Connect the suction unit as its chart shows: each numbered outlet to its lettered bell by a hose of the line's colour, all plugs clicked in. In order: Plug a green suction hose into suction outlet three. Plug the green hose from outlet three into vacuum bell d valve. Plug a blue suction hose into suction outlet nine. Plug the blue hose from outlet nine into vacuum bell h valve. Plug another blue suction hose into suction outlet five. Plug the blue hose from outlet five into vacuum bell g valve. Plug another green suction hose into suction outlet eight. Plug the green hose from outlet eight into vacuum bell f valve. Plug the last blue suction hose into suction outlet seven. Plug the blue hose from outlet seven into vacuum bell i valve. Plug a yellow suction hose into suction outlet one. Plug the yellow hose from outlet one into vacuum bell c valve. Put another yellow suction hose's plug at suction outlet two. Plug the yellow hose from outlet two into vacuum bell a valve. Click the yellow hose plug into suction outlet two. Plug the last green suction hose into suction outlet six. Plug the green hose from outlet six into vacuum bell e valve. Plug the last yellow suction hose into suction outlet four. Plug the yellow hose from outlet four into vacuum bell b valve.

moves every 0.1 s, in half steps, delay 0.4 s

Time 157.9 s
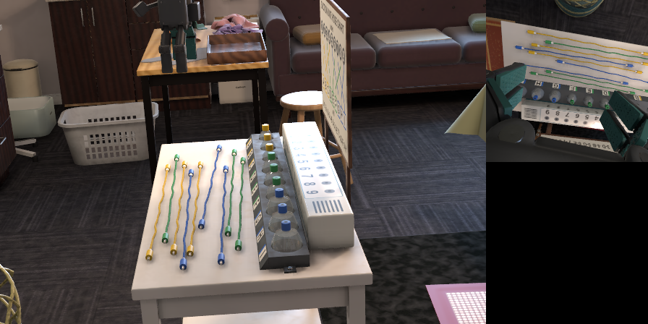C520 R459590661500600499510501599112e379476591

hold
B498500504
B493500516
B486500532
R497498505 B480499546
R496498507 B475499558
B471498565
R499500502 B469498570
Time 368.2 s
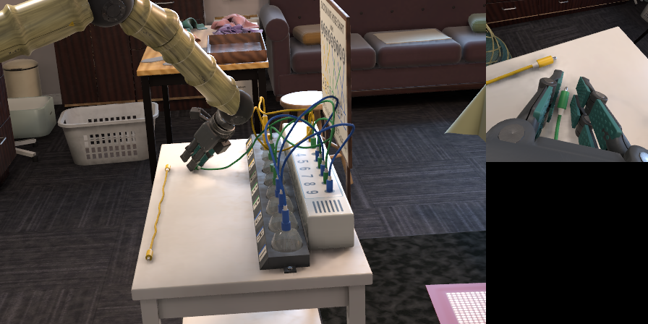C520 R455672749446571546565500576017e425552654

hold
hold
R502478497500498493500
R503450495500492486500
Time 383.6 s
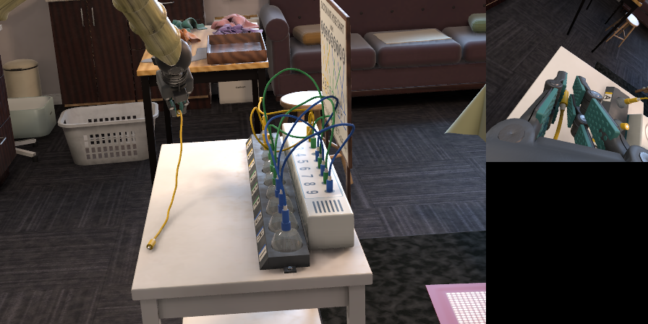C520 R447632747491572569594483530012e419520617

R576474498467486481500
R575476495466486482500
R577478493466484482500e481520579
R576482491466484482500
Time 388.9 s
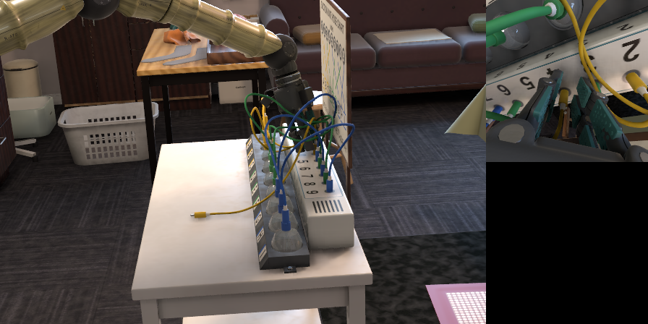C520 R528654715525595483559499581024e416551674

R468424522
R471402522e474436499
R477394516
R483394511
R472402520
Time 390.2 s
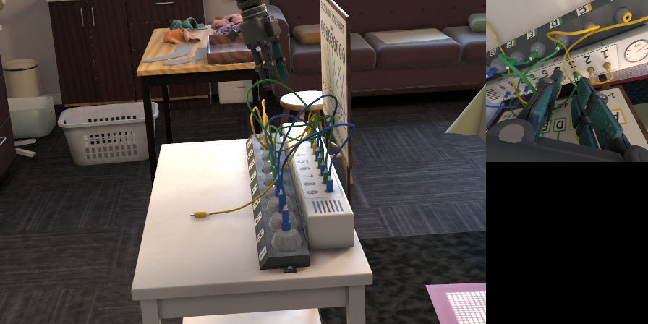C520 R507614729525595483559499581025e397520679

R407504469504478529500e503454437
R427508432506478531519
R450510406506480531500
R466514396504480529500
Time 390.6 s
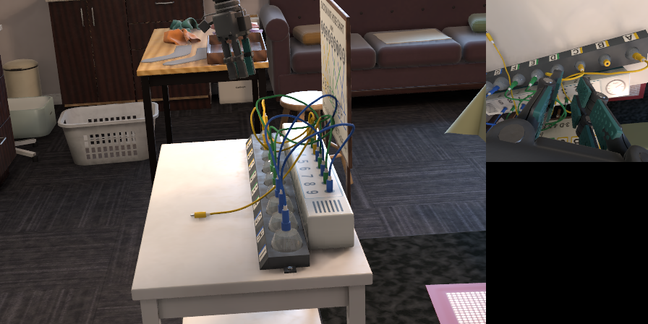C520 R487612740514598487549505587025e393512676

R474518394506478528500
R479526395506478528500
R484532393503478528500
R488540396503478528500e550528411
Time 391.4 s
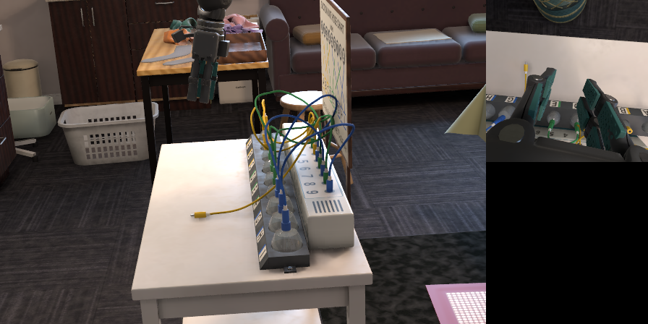C520 R465618706477597492515511598044e402502639

R499570415504480527500e548566450
R499578425504480527500e550576461
R502588439504478527500e551586481
R502588458502480523500e544584498
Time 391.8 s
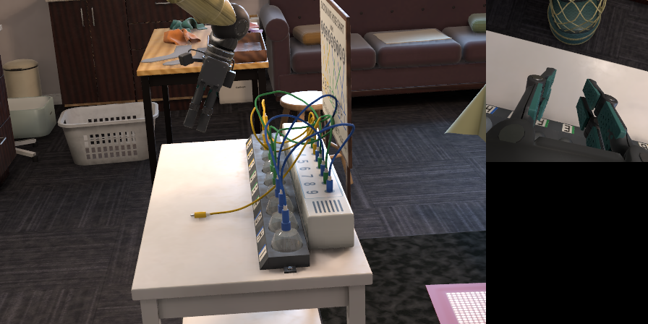C520 R463629685459591491497509600044e412511623

R501578481502486516500e535572509
R501552496502492508500
R498522499
R497504501
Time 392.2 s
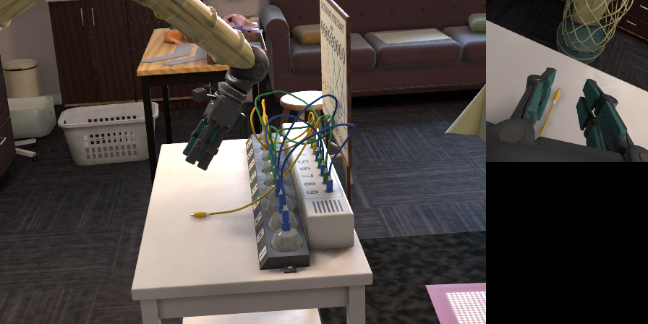C520 R463643670445583487482504598044e423526614

hold
hold
hold
hold
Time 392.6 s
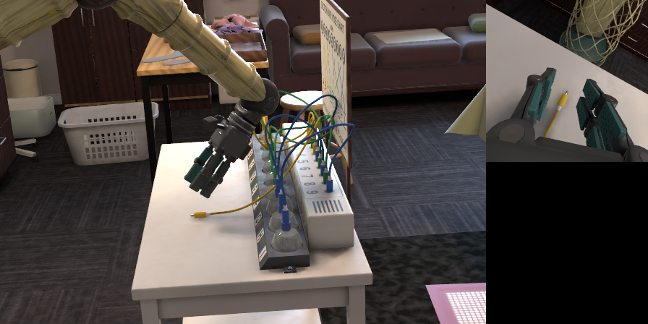C520 R464657665438576483473499596044e428537615

R499498502
hold
hold
hold
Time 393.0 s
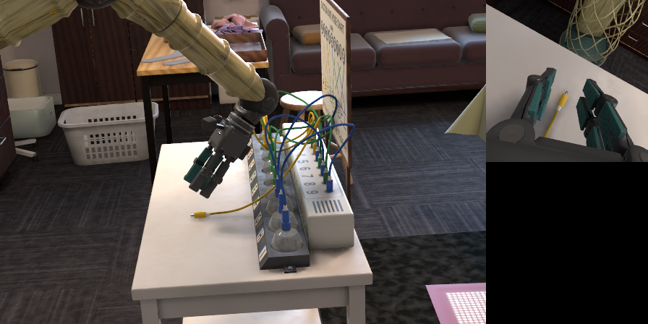C520 R464657665438577483473500596044e428537615

R494530501499498502480
R488558504497496501500
R491562503
R496546502
R497532501
R500522500
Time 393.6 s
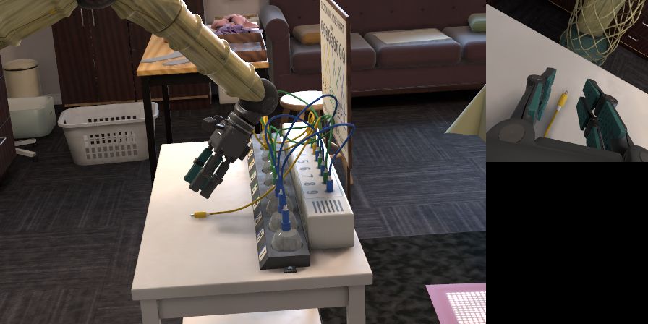C520 R463659666438577482472500596043e428538616

R500514500
R500510500
hold
R500508500500500500490
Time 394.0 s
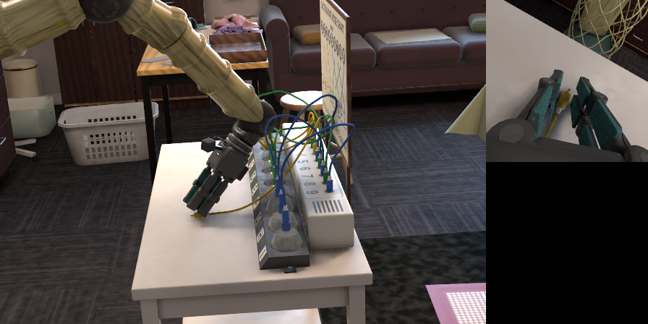C520 R462670666438576481471501596024e430545620

R500508500500500500490
R498508499500500500490
R498506499500500500493
R498506499500500500493e502504494
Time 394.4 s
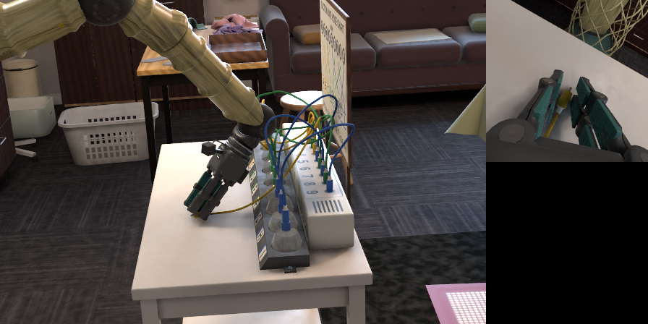C520 R462672666438576481471500596023e431546620

R498506499500500500493e502504494
Re501504498
hold
hold
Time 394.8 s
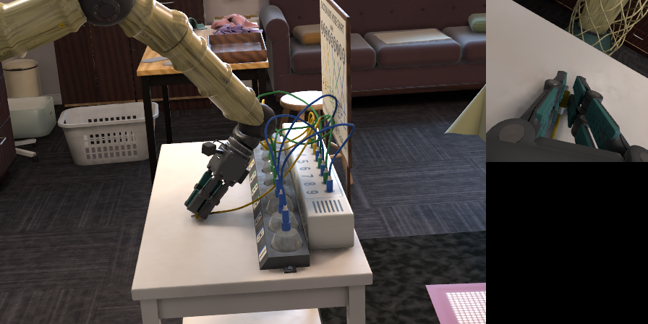C520 R462672666438576481471500596013e431546620

hold
R501466503499502494500
R502426504499504487500
R503394507498508477500e461400476
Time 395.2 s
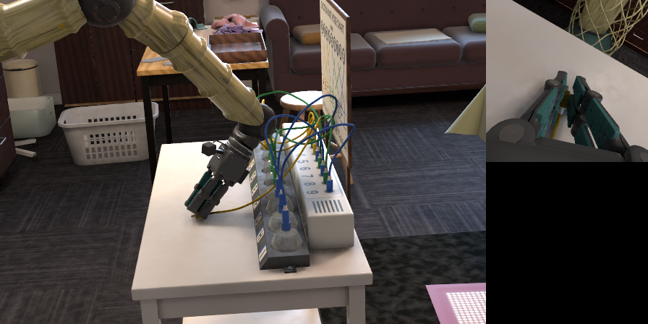C520 R462672666438576481471500596012e431546619

R500388507497510472500
R503390507497510472500
R503392507497512472500
R502392508498512470500e434400487
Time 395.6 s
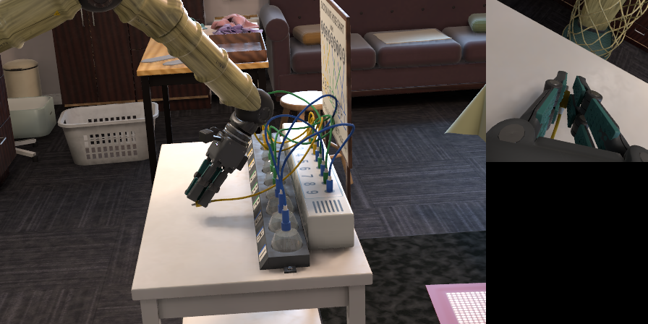C520 R463662667443580482474503596012e428539618

R502390511498510470500e429406491
R504392519497510469500e427414504
R506398531496512471500
R509408552498512470500
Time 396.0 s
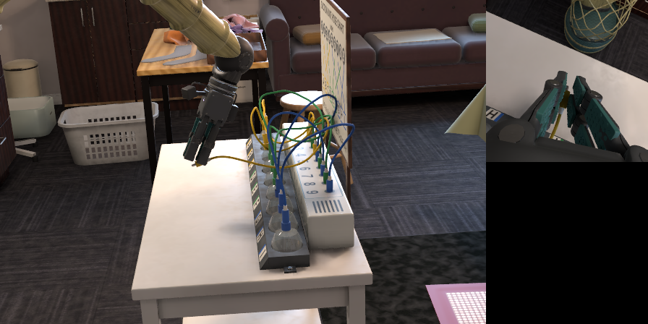C520 R463638668461591485483509598012e416515614

R511420570498510470500
R513438585497510469500
R514458598497512469500e453474589
R514478605498510470500
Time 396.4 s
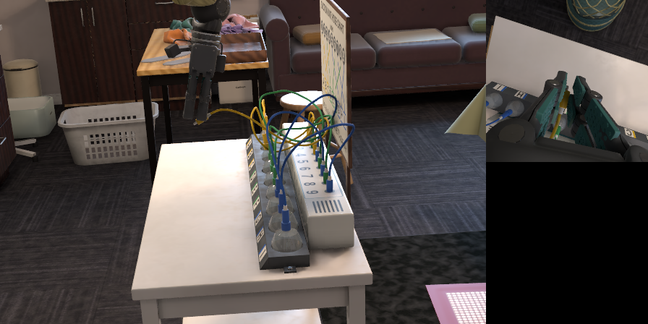C520 R464615673482597485495514599012e400496615

R514490601499510473500
R508498563499506483500
R502500523500502493500
hold
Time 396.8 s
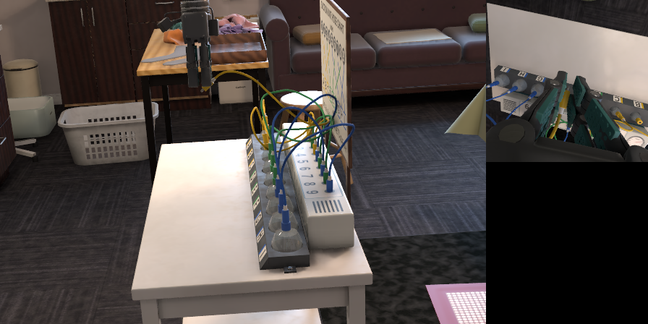C520 R467604692503599484506516598012e388487631

hold
hold
hold
hold
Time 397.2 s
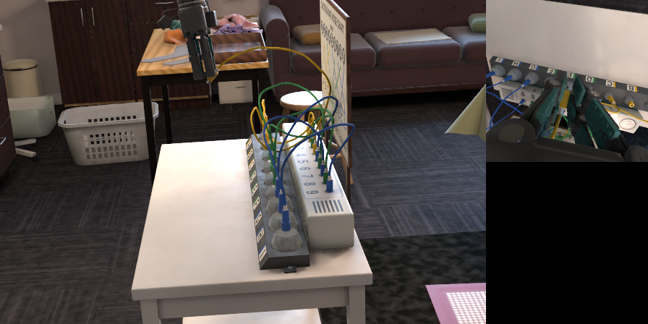C520 R469603703513598483512516598012e383486645

R500500500
R499500502
hold
hold
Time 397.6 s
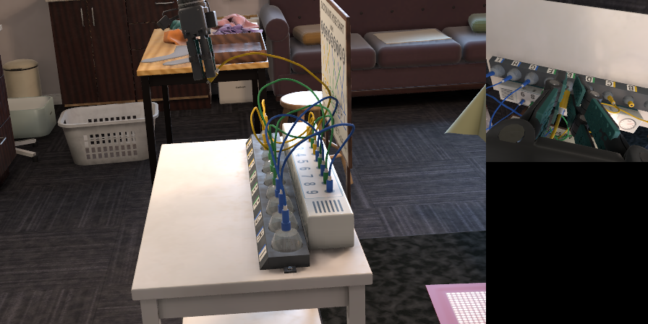C520 R469603703513598483511516598012e383486645

hold
hold
hold
Re510502485
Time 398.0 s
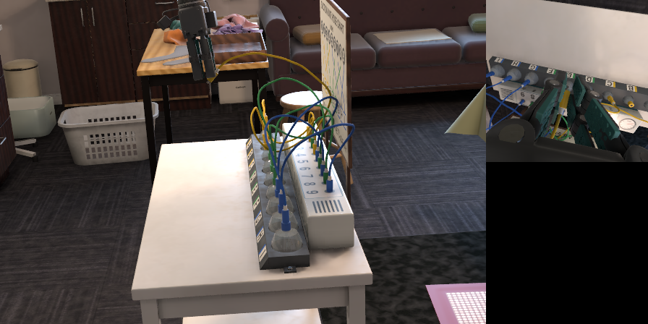C520 R469603704512598483511516598012e383486645

Re526508462
Re538514446
Re543518442
R500500500e542522444
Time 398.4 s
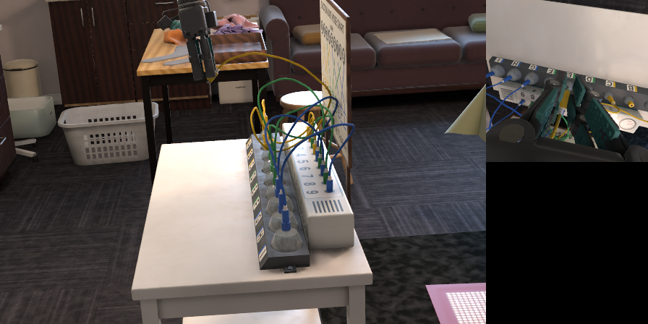C520 R469603703513598483512516598012e383486645

Re542526444
Re544530445
R501500498e543534447
R501502498e543538450
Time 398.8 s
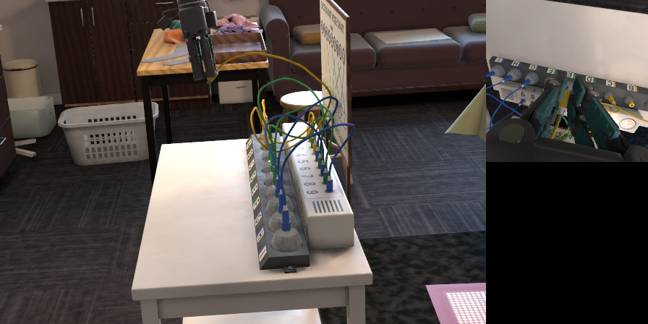C520 R469603703513598483511516598012e390489635

Re543540450
Re544544452
R498502499e542548456
Re540550457
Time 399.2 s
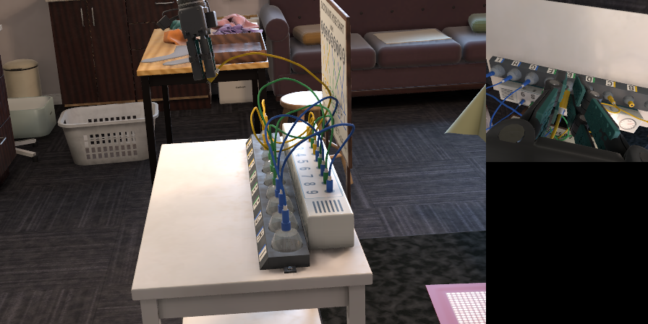C520 R469603703513598483511516598012e399495624

Re540552462
Re540554464
Re539558466
R500502500e537560469
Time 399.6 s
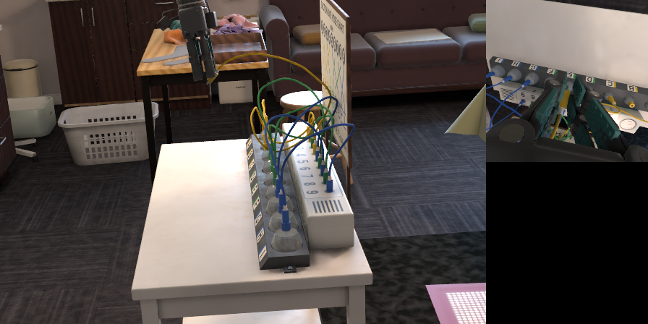C520 R469603703513598483511516598012e408505613

Re535562473
R503504521499502494500e526548501
R508506563498506482500e511516555
R508512599496510473500e498494600
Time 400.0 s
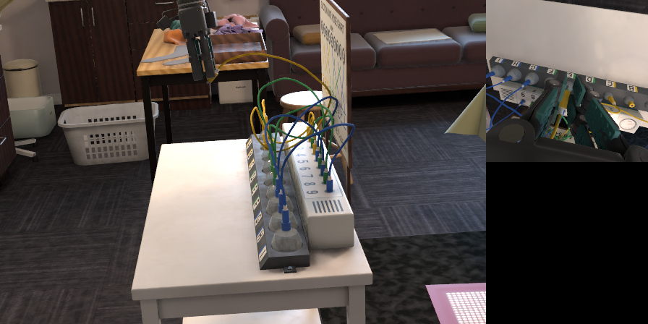C520 R469603703513598483511516598012e417517605

R507518613497510469500e492490617
R507528608498510470500e489496618
R510536600499510468500e484502617
R509544598499510468500e483512619
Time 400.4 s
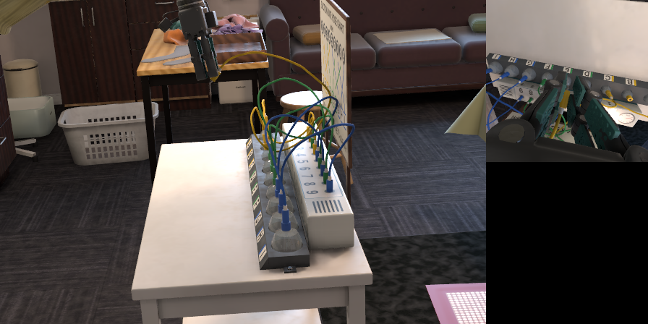C520 R470604712520596482516515598012e422526607

R507550598498510470500e481522619
R506554595498508470500e478528620
R505562590498508470500e474538618
R508564585499510468500e473548616
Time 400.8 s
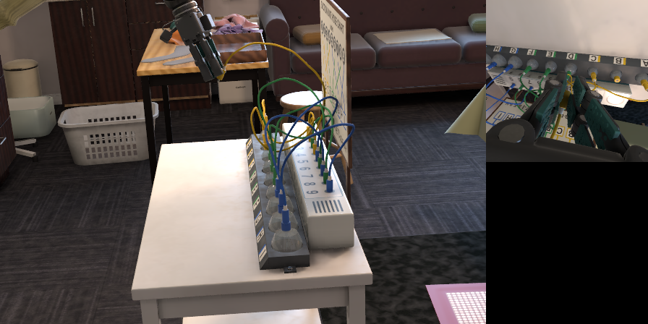C520 R472611734539589477527513595012e420525632

R514566584499510468500e472562614
R527566578498508470500e479582604
R545564569496506473500e480594595
R560554550497504479500e482586574
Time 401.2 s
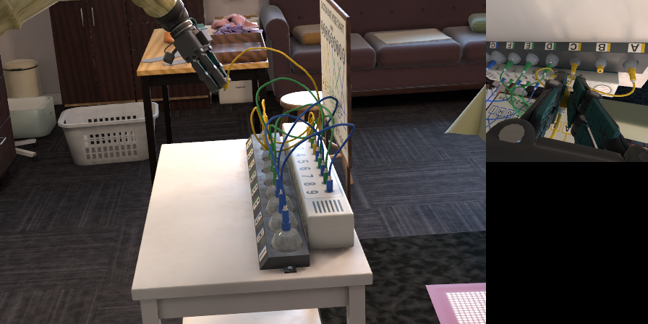C520 R474623754554579472536508593012e416532658

R565534524501502488500
R552516506
R527504499
hold
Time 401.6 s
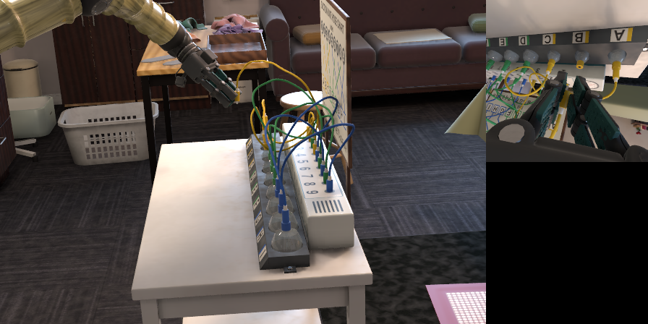C520 R482637770566567466544502590012e412550681

hold
hold
R501498498
hold
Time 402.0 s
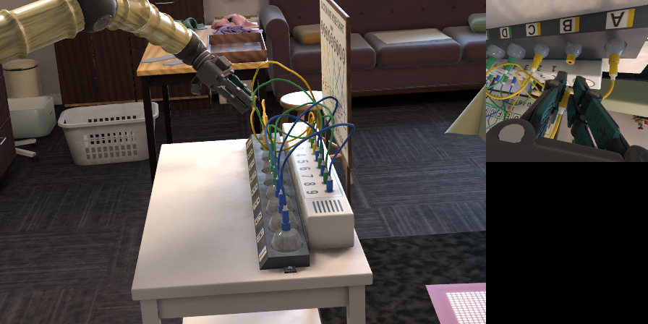C520 R491641772568565466544500590012e411560687

R502498497
hold
R502498497
hold
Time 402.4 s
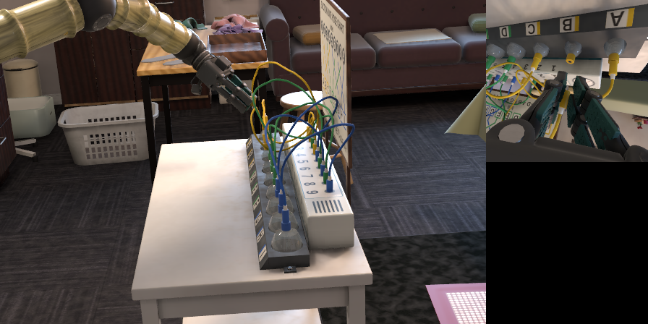C520 R491641772568565466544500590012e411559687

hold
hold
R500536500
R505570496501500503500e507546507
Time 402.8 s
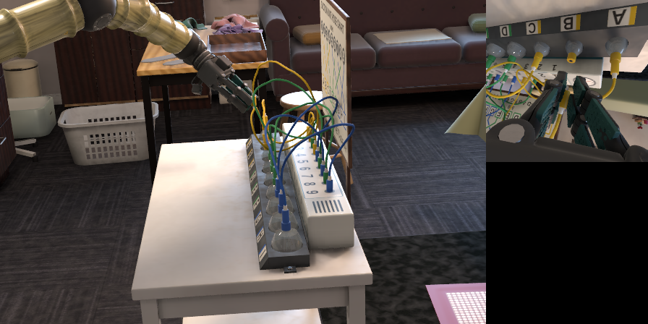C520 R491641771568565466544500590012e411559686

R521572490e511550498
R536550483e512540493
R534526482e512530493
R524514485e509516494
R514512493
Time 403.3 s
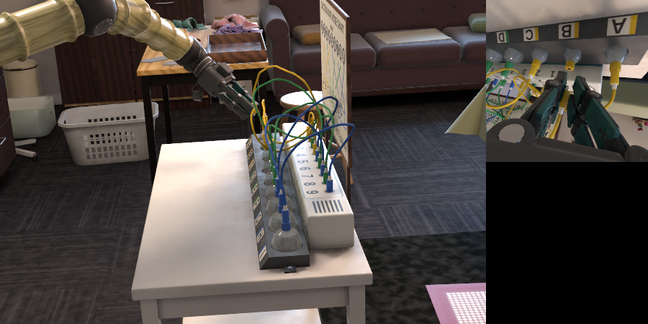C520 R491648771568565466544500590012e411564687

R504514498
R497516501
R497518501
R499522502
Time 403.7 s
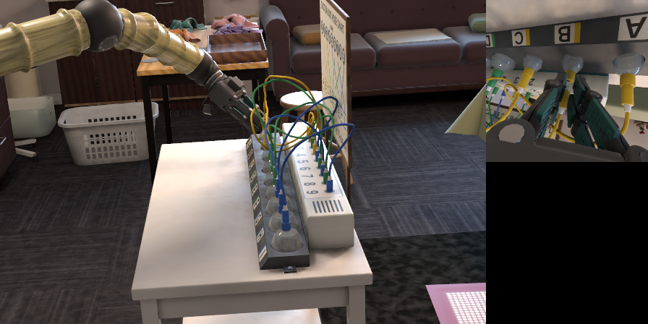C520 R498655767567566466544501590012e414570686

R499528502
R497530501
R498530499
R498524499
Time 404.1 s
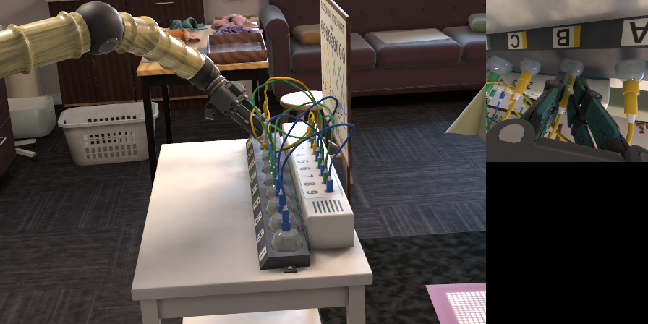C520 R499658767568565466544500590012e413572686

hold
R498514499
R498506499
R498504499
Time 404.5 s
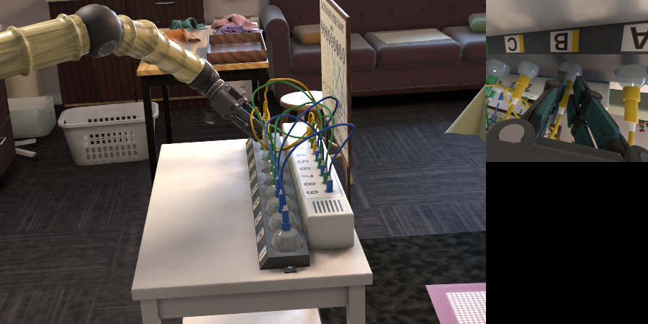C520 R499660767569564466544500590012e413574688

hold
hold
R500504500499500504512
hold
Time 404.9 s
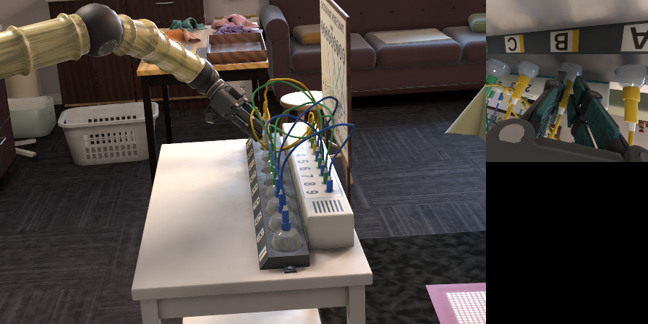C520 R499660767569564466544500590012e413573687

hold
R498500499
hold
hold
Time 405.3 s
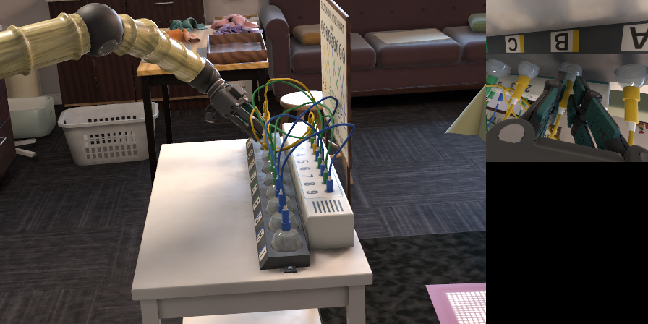C520 R499660767568565467544501590016e413573687

R488488507
R467466517e496474499
R447446525e492458502
R438436528e485446504
